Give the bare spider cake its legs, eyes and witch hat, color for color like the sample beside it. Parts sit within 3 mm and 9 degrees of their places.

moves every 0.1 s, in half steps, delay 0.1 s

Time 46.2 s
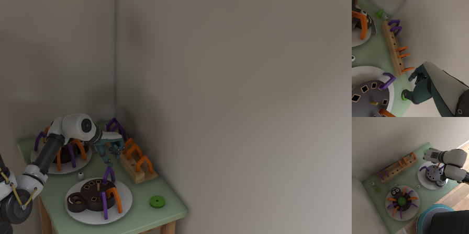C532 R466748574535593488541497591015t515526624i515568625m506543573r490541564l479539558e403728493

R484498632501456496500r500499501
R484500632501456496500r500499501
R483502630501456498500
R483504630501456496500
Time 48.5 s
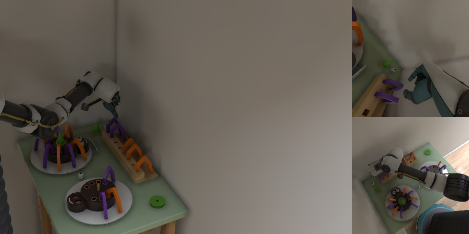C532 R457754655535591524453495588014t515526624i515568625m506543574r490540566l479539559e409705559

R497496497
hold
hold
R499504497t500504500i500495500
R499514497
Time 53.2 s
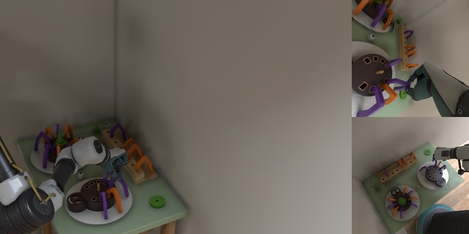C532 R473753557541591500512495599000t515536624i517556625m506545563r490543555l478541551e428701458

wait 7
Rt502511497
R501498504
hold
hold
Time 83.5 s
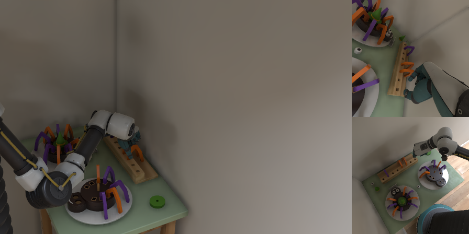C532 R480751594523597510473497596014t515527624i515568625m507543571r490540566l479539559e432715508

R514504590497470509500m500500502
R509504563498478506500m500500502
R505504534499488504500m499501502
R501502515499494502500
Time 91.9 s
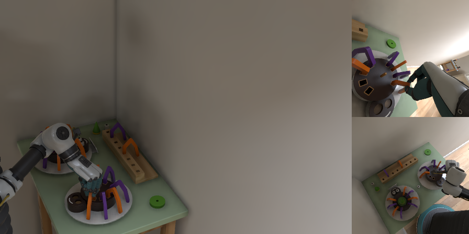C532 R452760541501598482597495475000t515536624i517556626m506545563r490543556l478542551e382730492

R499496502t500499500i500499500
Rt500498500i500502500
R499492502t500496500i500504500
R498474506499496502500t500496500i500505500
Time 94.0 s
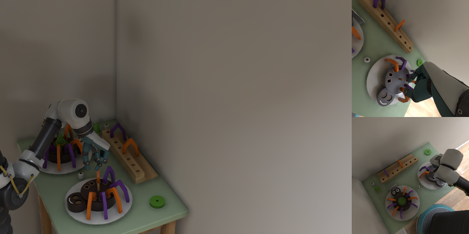C532 R451748560487593465584529545008t515531624i516563626m506544574r490540566l479539560e397730507

B496499522
B493499538
B491498552
B490498562
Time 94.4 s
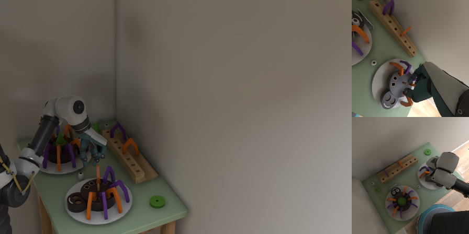C532 R447748567490593464580529552008t515531624i516563626m506544574r490540566l479539560e397730509

B489497568
B489497569
B489498567
B490498561
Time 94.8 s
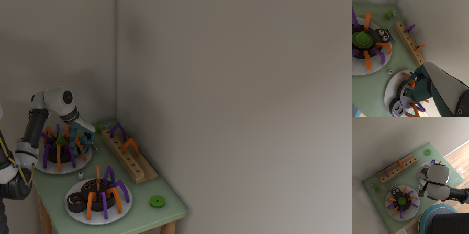C532 R434748582497593463568529567008t515531624i516563626m506544574r490540566l479539560e398730515

B491498552
B493499538
B496499522
hold
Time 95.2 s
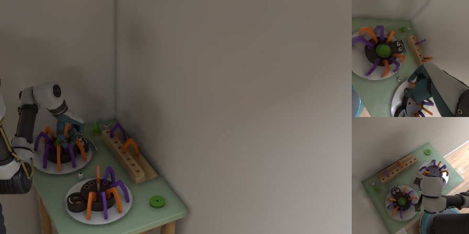C532 R424748591502593463558529576008t515531624i516563626m506544574r490540566l479539560e397730520

hold
hold
hold
hold
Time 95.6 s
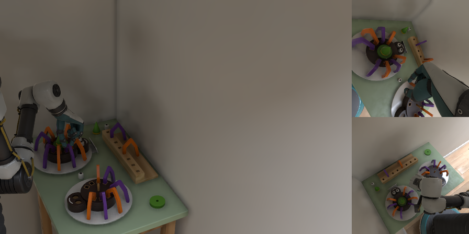C532 R424748592502593463558529576008t515531624i516563626m506544574r490540566l479539560e397730521

R508496513503492499500t500497500i500503499
R522498533505480498500t500495500i500505499
R540498559510464497500
R552500579514452497500
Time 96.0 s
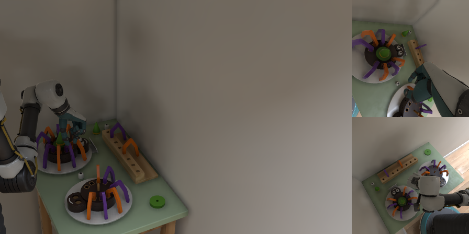C532 R427748596507594465551527582013t515527624i516566625m506544574r490540566l479539560e400730521

R564500593518444496500
R570500600522440499500
R573500603521436501500
R575502604522436504500
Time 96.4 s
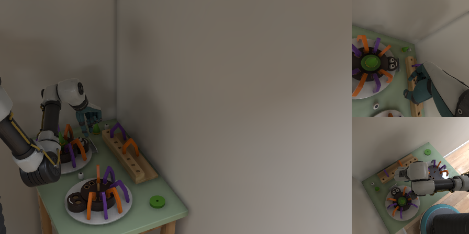C532 R440749615518596481516516597015t515526624i516568625m506544574r490540566l479539560e417724525

R574504601521438506500
R572504596521440506500
R563504584517448506500
R551506570515458505500
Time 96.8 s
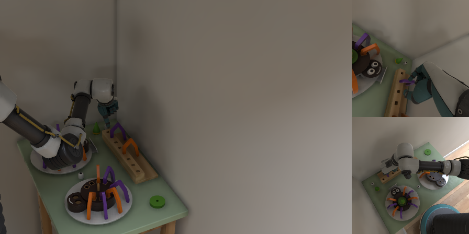C532 R455751636518598501475504597015t515526624i516568625m506544574r490540566l479539560e432714535

R537506552511470504500
R524508534508478503500
R510506519506488502500
R504504508504494501500
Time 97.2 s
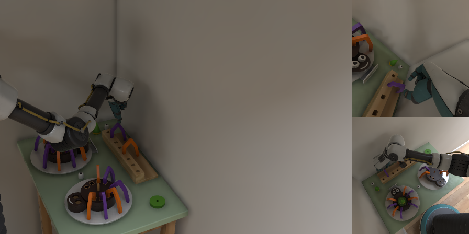C532 R462753646514598511456497590015t515526624i516568625m506544574r490540566l479539560e434706548

hold
R499498497500498500500
hold
hold
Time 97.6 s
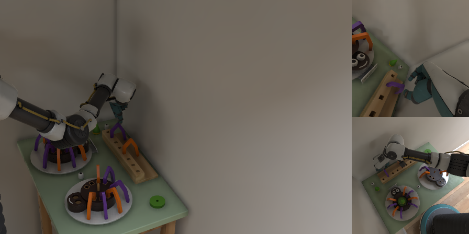C532 R463754646513598511454496589015t515526624i516568625m506544574r490540566l479539560e434705549

hold
hold
hold
R498494495
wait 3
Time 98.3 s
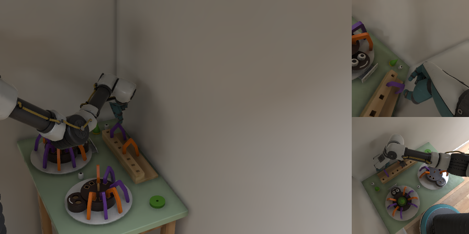C532 R463753646513598511454496589015t515526624i516568625m506544574r490540566l479539560e434705549

R497504497t500505500i499497500
R498512495
R498522495
R499524496i500496500
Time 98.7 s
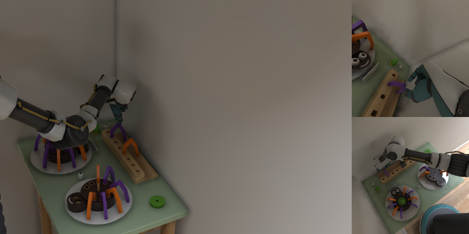C532 R463755646513598511454496589010t515530624i515566625m507544574r490540566l479539560e434706549

R497518497i501500500m500500499l500500499
R499510497i500498500m499500500l501500500
R498502499t500501500i500499500l500500499
Rm500500501l501500500
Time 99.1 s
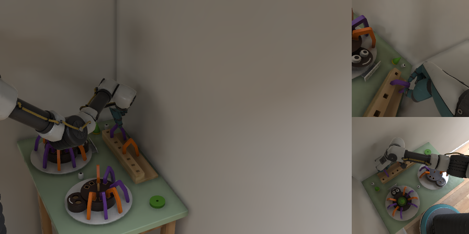C532 R463760646513598511454496589008t515531624i515564625m506544574r490540566l479539559e433706549

Rt500501500i499500500m501500500
Ri500501500
Rt500501500i500499500m500500499r500500499
Rt500504500i501496500m499500500r500500501
R497498497t500504500i500496500r500500501
Rt500504500i500496500
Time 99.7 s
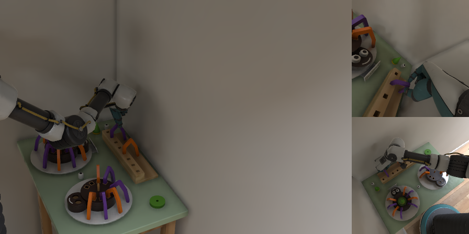C532 R463760646513598511454496589005t515533624i515563625m506544574r490540566l479539559e433706549

Rt500504500i500496500
Rt500504500i501496500
Rt500501500i500499500r500500499
R499486497t500505498i501495498m500500499r500500498l500500499
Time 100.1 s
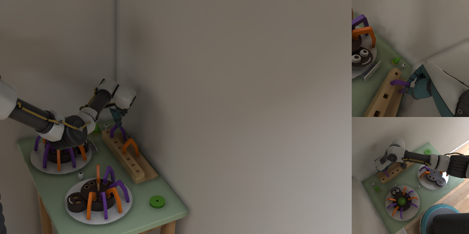C532 R463760646513598511454496589000t515536625i516559626m506544574r490540567l479539559e432706549

R498466495500498500500t501509496i502491496m500500497r500500497l500500497
R494440481500488500500t501511496i502489496r500500497
R488418455500470500500m500500497r500500497l501500497
R480414420500446500500m500500497r500500497
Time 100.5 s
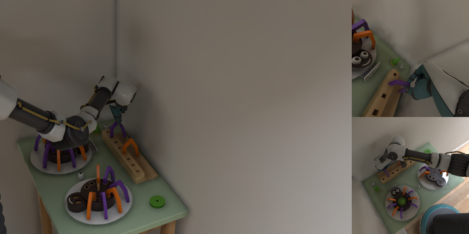C532 R462754645513598512452496588000t515537624i517558625m506544572r490540564l479539557e435706547

R471426387500424500500m500500497r500500497l501500498
R464446366499410502500m500500497r500500497l500500498
R461460360499404502500
R461472360499402502500m500500497r500501497l500500498
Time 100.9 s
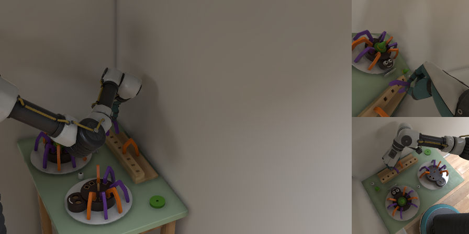C532 R457740622506598517414497551000t515537624i517557625m506544568r490540560l479539554e455692526

R461482360499402502500
R461492360497402503500m500500497l500501498
R461502360497402503500m500500497r499501498
R462520369497408501500
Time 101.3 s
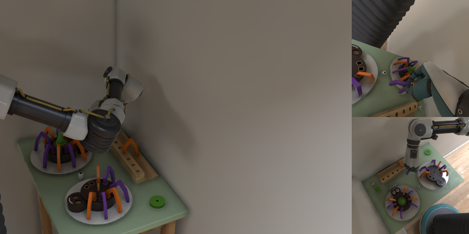C532 R450738598496598518400497495000t515537624i517557625m506544565r491541558l479539552e463679517

R468542384497418501500
R476556413497438501500t502511497m500501499r500502499l500501500
R484560450499464502500
R492550480499486502500
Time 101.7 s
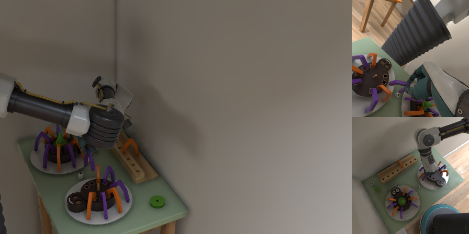C532 R444745575488599512418497443000t515537624i517557625m506544563r490542556l479540551e465674512

R496534494
R498516499
hold
hold
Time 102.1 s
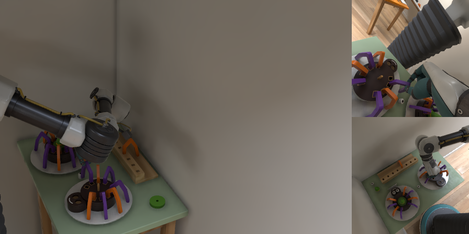C532 R443753573486598511421496438000t516538624i517558625m506545562r490543556l478541551e461684510

hold
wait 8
R499498502
hold
hold
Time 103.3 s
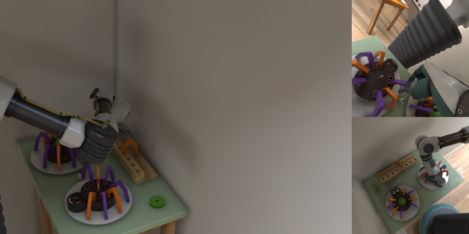C532 R443753573486598511421496439000t516538624i517558625m506545562r490543556l478541551e461684510

hold
R497500503
R495504507
R496510505
R497512501
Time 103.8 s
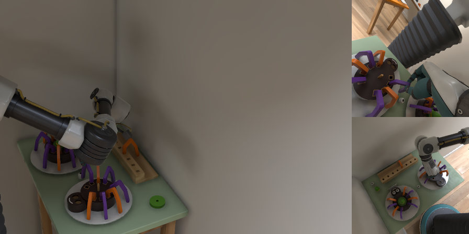C532 R443754573486598511421496439000t516538624i517558625m506545562r490543556l478541551e460686511

R498516499
R498520499
R498520499
R498518499
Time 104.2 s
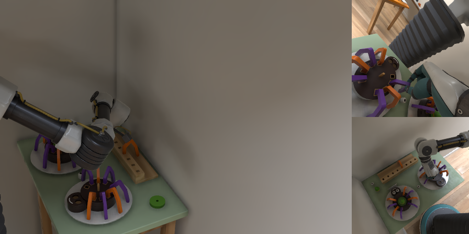C532 R443758574486598511421496439000t516538624i517558625m506545562r490543556l478541551e457692511

hold
hold
hold
hold
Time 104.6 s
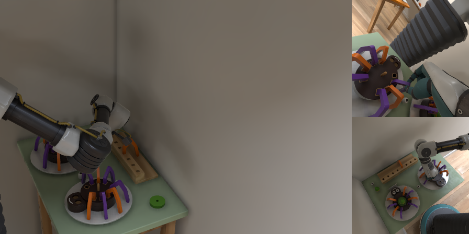C532 R443760573486598511421496439000t516538624i517558625m506545562r490543556l478541551e456693511

hold
Rt501505498i500495498
Rt500499500i500499500
Rt500498500i500502500
R499494502500502500500t500496500i500504500
R499478504501504498500t500489500i500510500m500500502r500499502l500500502
R504462508501510496500i499510500m500497504r500497503l500499504
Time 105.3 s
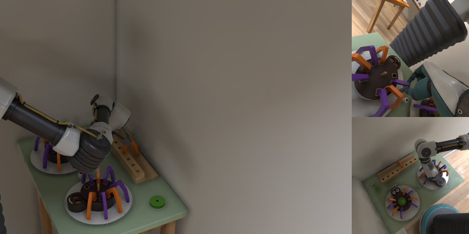C532 R443760574486598511421496439004t516534624i516561625m506545562r490543556l478541551e456693511

R518458526503530492500t499493500i499505500m500500505r500499505l500499503
R534464546504554489500i499501500m500500506r500499503l501499505
R547478564507574488500m500500506r500500502l501499504
R551488572511582487500m500500502r500500502l501499504
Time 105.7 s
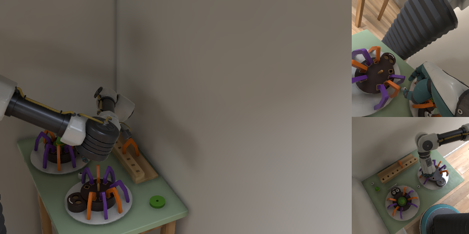C532 R448753580496599515408502461016t515526624i515568625m506544569r490541561l478540556e462682511

R554494575513586488500m500500502r500500502l500500502
R554496575516586491500m500500502r500500502
R554496575518584492500m500500502r500500502
R555496577520584492500m500500502r500500502
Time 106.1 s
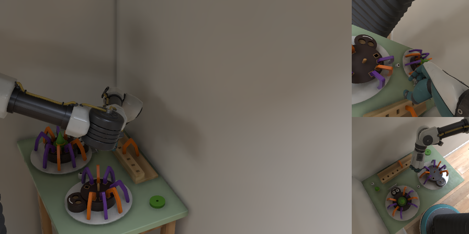C532 R461752597516596521404510526016t515525624i515568625m506543572r490541564l478539559e466673510

R551494576523582496500m500500502r500500502
R547494575524578498500
R542494571524570498500r500499501
R538496565523564500500
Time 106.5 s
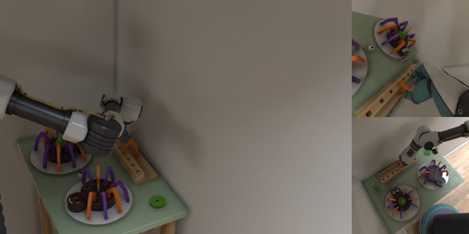C532 R471751610528593522427506568015t515525624i515568625m506543574r490541565l478539559e464678509

R530500553519550500500
R520506539515536499500
R509512522509520499500
R503512510504510499500
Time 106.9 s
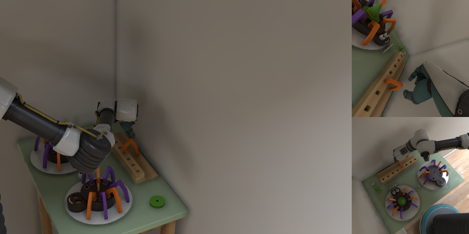C532 R477752620534591523452495588015t515525624i515568625m506543574r490540566l478539559e454696512

R499506502
hold
R496498499501500498500
hold
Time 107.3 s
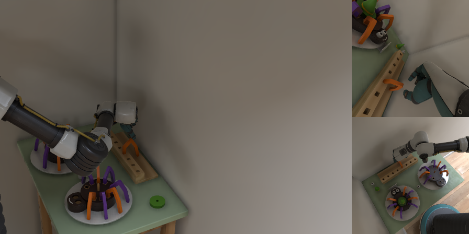C532 R477753620535591524454495588015t515525624i515568625m506543574r490540566l478539559e453697512

hold
hold
R498506499t500505500i500496500
R498514499
R498522499i500496500
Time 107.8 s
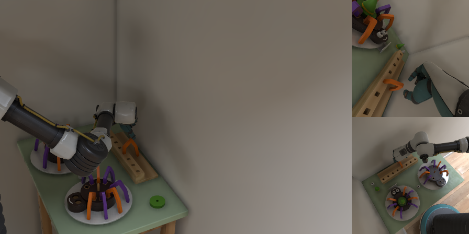C532 R477754620535591524453495588014t515526624i515568625m506543574r490540566l478539559e453698512

R497524501t500501500i500499500
R497520501i500499500m500500499r500500499
R497512501i500499500m500501500r500501500
R498504499t500501500r500500499
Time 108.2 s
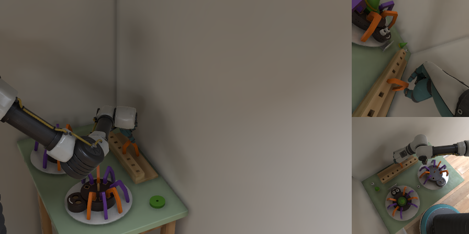C532 R477759620535591524454495588009t515530624i515565625m506543574r490540566l478539559e450701513

Rt500499500m500500501r500500501
Rt500501500i500499500m500499500r499500500
Rt499500500m500500501r500500501
Rt500501500m500500499r500500499
R496498499t500505500i500495500m500500501r500500501
hold
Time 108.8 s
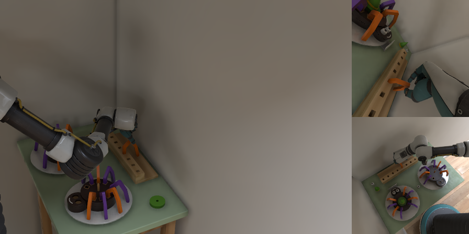C532 R477760620535591524454495588008t515530624i516563625m506544574r490540565l478539559e450702513

R498500499t500505500i500495500r500500501
R498498499t500504500i501495500
Rt500504500i501495500
Rt500502499i500497499m500500499r500500499
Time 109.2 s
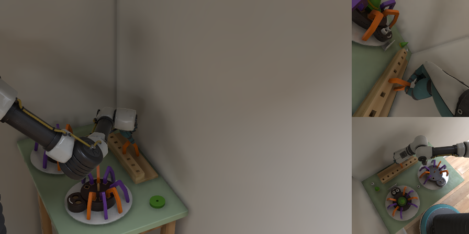C532 R477760620535591524454495588000t515535625i516558626m506543575r490540566l478539559e449702513

R498488499500498500500t501507497i501493497m500500498r500500498l501500499
R496470499498498499500t501511496i502489496m500500497r500500497l501500497
R481448493492486497500i502490496m500500497r500500497
R458438481481468493500t501511496i502489496m500500497r500500497l501500497
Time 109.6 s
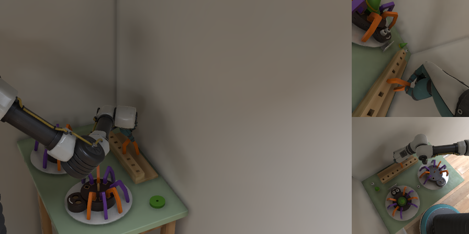C532 R477757620535591524452496588000t515536624i516556625m506543572r490540564l479540557e451700513

R436442466470446494500t501511497m500500497r500500497
R421460452463430495500m500500497r500500497l500500498
R418472445464422500500m500500497r500500497l500500498
R421474442468418507500
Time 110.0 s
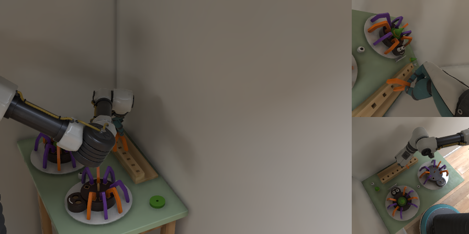C532 R465748612531593518423514563000t515536624i517556625m507544569r490540561l479540555e459689512

R426470441472414513500m500500497r500501497l500501498
R430466441480412520500
R436462441486412527500m500500497l500501498
R445458440491414531500
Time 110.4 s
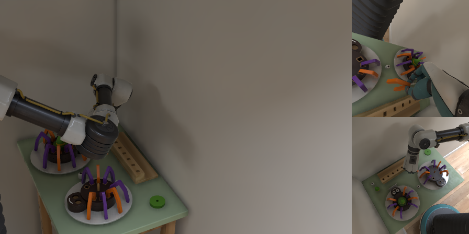C532 R450743600513598516401512508000t515536624i517556625m507544566r490541558l479541552e461685516

R457464436497416531500t502511496m500501498r499501499l500501499
R470476430504416531500
R480496420509414527500
R488518410515412523500m500501499r500502499
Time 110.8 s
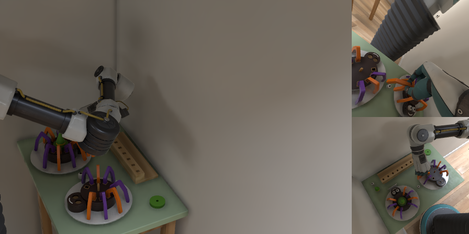C532 R441738585482597515416493446000t515536624i517556625m507545563r490541557l478542551e462682517

R489538407517414519500
R488550410517420517500
R487554425515434516500
R489552447510454512500
